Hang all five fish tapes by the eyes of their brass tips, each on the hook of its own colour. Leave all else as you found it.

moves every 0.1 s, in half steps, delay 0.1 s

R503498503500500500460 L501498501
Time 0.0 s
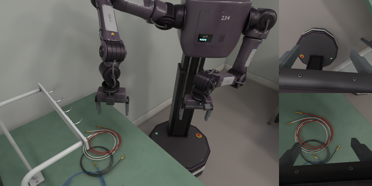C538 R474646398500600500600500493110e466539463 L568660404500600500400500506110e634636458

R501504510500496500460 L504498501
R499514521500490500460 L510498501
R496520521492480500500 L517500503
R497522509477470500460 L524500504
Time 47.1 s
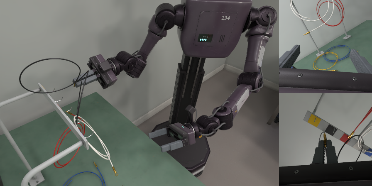C538 R450587372429502429553568449005e498629488 L516637353405504468474548584110e635623429

R504500510550494529500
R503500508550494529500
R503502508550492529500
R506502508550492529500
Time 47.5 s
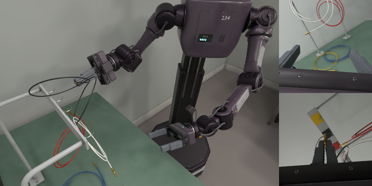C538 R450588373431513428536592482005e489622492 L516637353405504468474548584110e635623429

R506500508545492528500
R506500508540492525500
R504500507530492518500
R503500506521494513500
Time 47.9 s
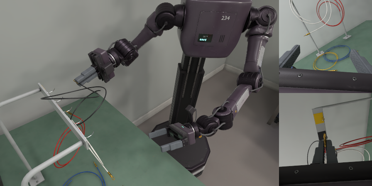C538 R451589375432523430517597516005e485619492 L516637353405504468474548584110e635623429

R503498503511498506500
R503496503
R503498503500500500500
hold
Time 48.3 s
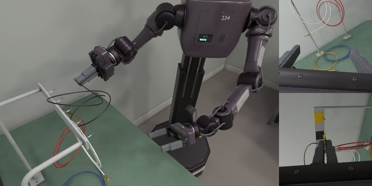C538 R451589375432526431513596524005e486619492 L516637353405504468474548584110e635623429

hold
hold
hold
hold
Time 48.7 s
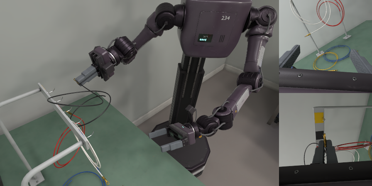C538 R451589375433526431513596524005e486619492 L516637353405504468474548584110e635623429

hold
hold
hold
hold
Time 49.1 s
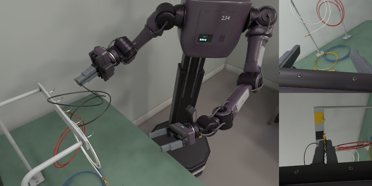C538 R451589375433526431513596524005e486619492 L516637353405504468474548584110e635623429

hold
hold
R503510517499490501500
R504522533500480503500
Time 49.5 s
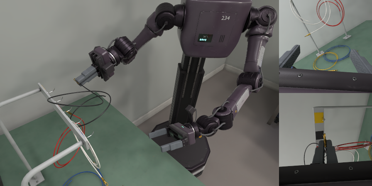C538 R451590376435526429512596524005e491623492 L516637353405504468474548584110e635623429

R506530542499474504500e624570508
R507532547499470504500e593540514
R510536549499468501500
R512536548497468500500
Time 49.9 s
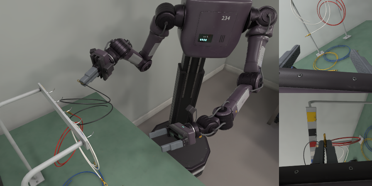C538 R452597386451523416504597525005e512633497 L516637353405504468474548584110e635623429

R516532547496466501500
R523524545492466500500
R533510541487466496500
R540496534482468493500
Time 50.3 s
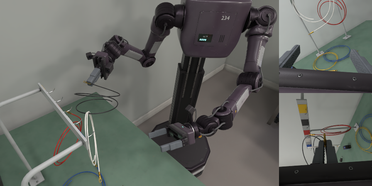C538 R457603395473518405500598519005e517631508 L516637353405504468474548584110e635623429

R547478521479474490500
R550464507479478485500
R549452495479482482500
R547448490480486480500
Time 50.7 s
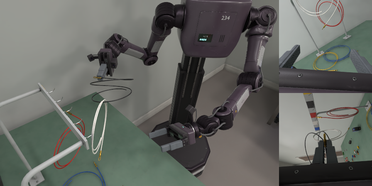C538 R467596397491504400509600504005e521632509 L516637353405504468474548584110e635623429

R538446484482488479500
R532444479484488476500
R525444472489488477500e467506456
R518446470491488477500e459502454
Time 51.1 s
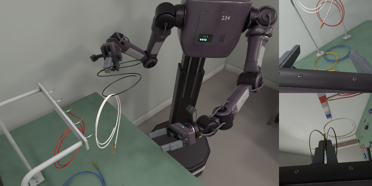C538 R474585392500494400526596494005e517633502 L516637353405504468474548584110e635623429

R513454476494490480500
R510464482497492486500
R506480491497496492500
R503492500
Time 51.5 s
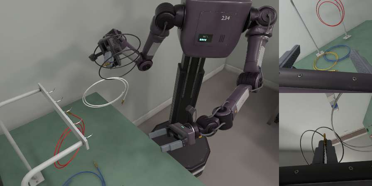C538 R475577387505490401537593493005e511633497 L516637353405504468474548584110e635623429

R503496503500500500500
hold
hold
hold
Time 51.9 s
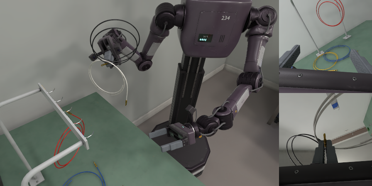C538 R475577387505490401537592493005e511633496 L516637353405504468474548584110e635623429

hold
hold
hold
hold
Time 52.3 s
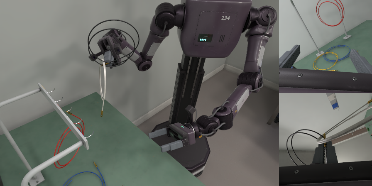C538 R475577387505490401537592493005e511633496 L516637353405504468474548584110e635623429

hold
hold
hold
hold
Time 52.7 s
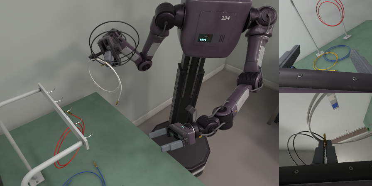C538 R475577387505490401537592493005e511633496 L516637353405504468474548584110e635623429

hold
hold
hold
hold
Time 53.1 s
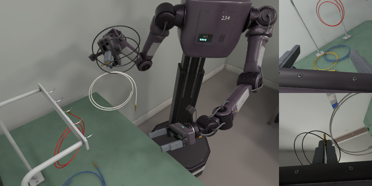C538 R475577387505490401537592493005e511633497 L516637353405504468474548584110e635623429

hold
R503498503
hold
hold
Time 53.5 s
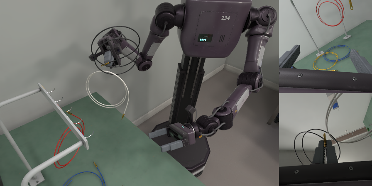C538 R475577387505490401537592493005e511633497 L516637353405504468474548584110e635623429

hold
hold
hold
hold
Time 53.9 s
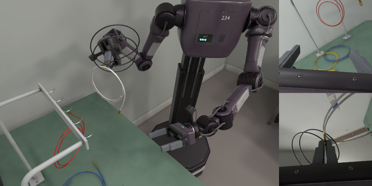C538 R475577387505490401537592493005e511633497 L516637353405504468474548584110e635623429

hold
hold
hold
hold
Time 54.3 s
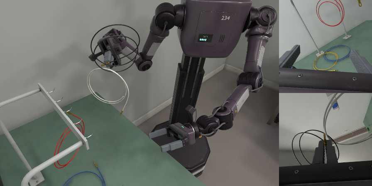C538 R475577387505490401537592493005e511633497 L516637353405504468474548584110e635623429

hold
hold
hold
hold
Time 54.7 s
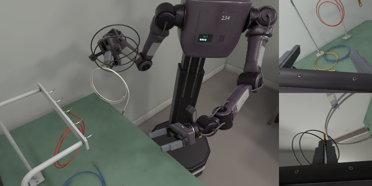C538 R475577387505490401537592493005e511633497 L516637353405504468474548584110e635623429

hold
hold
hold
hold
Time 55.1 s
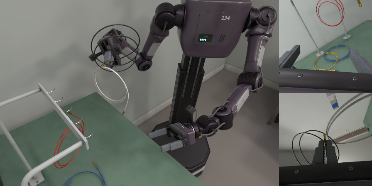C538 R475577387505490401537592493005e511633497 L516637353405504468474548584110e635623429

hold
hold
hold
R504524504503498497500 L517512494506494494500
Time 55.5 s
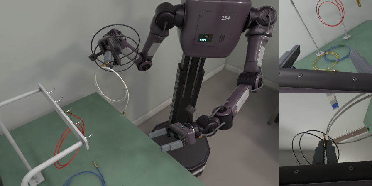C538 R475577387505490401537592493005e511633497 L516637353405504468474548584110e635623429

R507552507508498494500 L532528487514484486500
R510578507513498493500 L549542487525474480500
R511598508516498493500 L558548493534468477500
R509608511517498494500 L562550505539464477500
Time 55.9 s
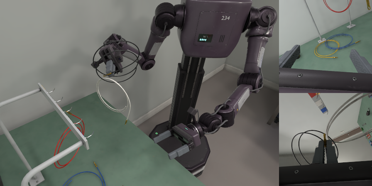C538 R477594388506499400542591502005e518633502 L525646350414524455465537586110e639628435

R507608510517498497500e531500522 L561544515542464480500
R503610508516500501500e528500517 L561540527544464481500
R499608507516502507500e526498517 L561534538544464481500
R493604507513504521500 L564528546544462481500
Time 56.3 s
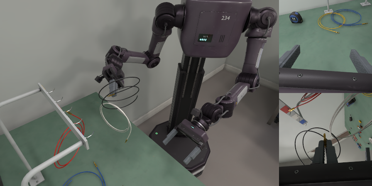C538 R477619390506511401541590512005e525633507 L539655355434552446445515582110e642633445

R484594504512506537500 L564522552544464484500
R476574502507508549500 L565518556542464486500
R472550500503508559500 L570514558541464484500
R469528500505508564500 L575512560538466484500
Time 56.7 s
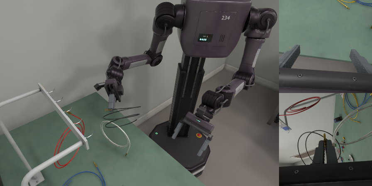C538 R472636390496517402508598517005e528632510 L554660367456576452425499566110e642636454

R467512499506510565500 L577510562537466486500
R467500499506510565500e504500501 L580508562537466486500
R467492499506508565500e501500499 L580504565537468486500
R467486499510508564500e496500501 L580502567535468484500
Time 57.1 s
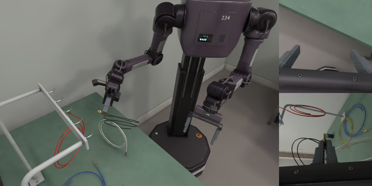C538 R464637389482517403462590523005e528632512 L571662380476591467410492544110e643638463

R467480499513510564500 L580500567532468484500
R469474500516510564500 L580498567532470484500
R469468500517508562500 L577494567531472486500
R470462502522508561500 L568494562527474487500
